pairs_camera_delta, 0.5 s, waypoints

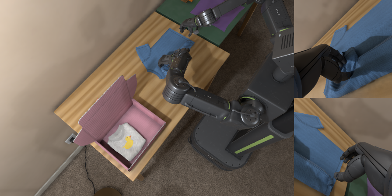R 232 -388 1256, 4 40 92, -78 -57 28, 35, tips 12 15 104, 17 63 105, 3 63 105, -10 63 103, -23 65 92. L 116 -203 1282, 2 39 92, 86 47 -22, 23, tips 13 -21 104, 18 -57 105, 4 -57 105, -10 -58 102, -23 -59 92. Base. Camera 1116, -4 -40 -92

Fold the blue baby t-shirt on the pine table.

R: position x=-1 y=+0 z=+0 thumb thumb_x=+0 thumb_y=+1 thumb_z=+0 index index_x=+0 index_y=+0 index_z=+0 middle middle_x=+0 middle_y=+0 middle_z=+0 ring ring_x=+0 ring_y=-1 ring_z=+0 little little_x=+0 little_y=+0 little_z=+0 | L: position x=-8 y=-4 z=+2 rotation rx=+0.1 ry=+0.2 rz=+0.6 grip=+32 thumb thumb_x=+0 thumb_y=+17 thumb_z=-1 index index_x=+0 index_y=-18 index_z=-1 middle middle_x=-1 middle_y=-17 middle_z=+0 ring ring_x=+0 ring_y=-10 ring_z=+0 little little_x=+0 little_y=-9 little_z=-1 | base forward=+0 left=+1 turn_left=+0.0
